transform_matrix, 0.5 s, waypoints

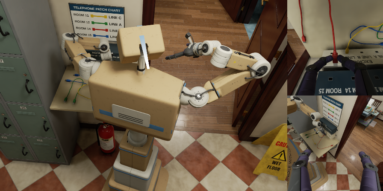R 248 -126 587, 48 64 -60, 84 -53 12, 126, tips 0 -74 146, 0 74 147. L 411 353 160, 39 10 -92, -25 97 0, 8, tips 0 13 145, 0 -12 146. Base. Camera -798 -248 1383, 64 18 -74, 32 -95 4
right matrix: 0.244 0.843 0.480 0.248 0.564 -0.526 0.637 -0.126 0.789 0.115 -0.603 0.587; gripper: 0.126; thumb: 0.000 -0.074 0.146; index: 0.000 0.074 0.147
left matrix: -0.887 -0.251 0.388 0.411 -0.231 0.968 0.100 0.353 -0.401 -0.001 -0.916 0.160; gripper: 0.008; thumb: 0.000 0.013 0.145; index: 0.000 -0.012 0.146
base: 0.000 0.000 0.000

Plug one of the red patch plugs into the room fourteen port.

right matrix: 0.245 0.842 0.481 0.248 0.564 -0.527 0.636 -0.124 0.789 0.115 -0.604 0.587
left matrix: -0.889 -0.243 0.389 0.419 -0.223 0.970 0.097 0.421 -0.401 -0.001 -0.916 0.188; gripper: 0.000; thumb: 0.000 -0.007 0.135; index: 0.000 0.018 0.129
